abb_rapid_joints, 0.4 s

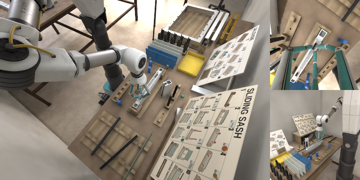R joints 88 53 -128 126 59 -60 -95, 430 -219 911, 5 -1 -100, -100 4 -5, 21, tips 0 -17 199, 15 8 199, -14 8 199. Torso joints 528. Base. Camera 626 -524 1590, -31 40 -86, 86 51 -7
MoveAbsJ [88.4,53.3,-128.3,126.4,59.2,-59.9,-94.9], vmax, fine, tool0;
g_MoveTo 20.8;
Set_thumb [0.0,-17.2,199.2];
Set_index [14.5,8.3,199.2];
Set_middle [-14.3,8.3,199.4];
Set_torso [528.0];
Set_base [0.0,0.0,0.0];

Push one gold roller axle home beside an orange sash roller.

MoveAbsJ [101.1,49.0,-140.4,128.6,63.4,-53.9,-90.1], vmax, fine, tool0;
g_MoveTo 21.0;
Set_thumb [0.0,-17.2,199.1];
Set_index [14.1,8.4,199.3];
Set_middle [-14.1,8.4,199.5];
Set_torso [525.1];
Set_base [-0.1,0.1,0.0];
